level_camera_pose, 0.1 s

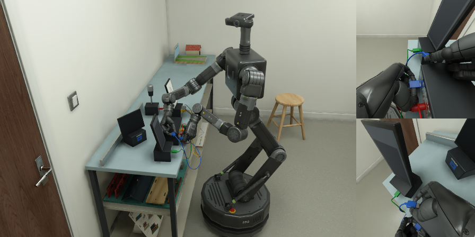R -80 974 1626, 54 64 -55, -84 46 -29, 5, tips 15 33 124, 16 61 124, 7 45 63, -10 42 52, -22 42 49. L -30 1048 1660, -58 81 9, -3 -14 99, 4, tips 11 -34 105, 18 -62 109, 7 -45 63, -10 -43 56, -22 -41 51. Base. Camera 1078, -2 47 88, 100 5 0
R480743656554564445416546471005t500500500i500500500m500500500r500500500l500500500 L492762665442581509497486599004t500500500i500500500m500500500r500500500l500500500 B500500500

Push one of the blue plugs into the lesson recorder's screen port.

R485748654559558443420550468000t504529487i505473488r499501503l500501502 L490762664443582508495487599000t510476485i505527481l501501501
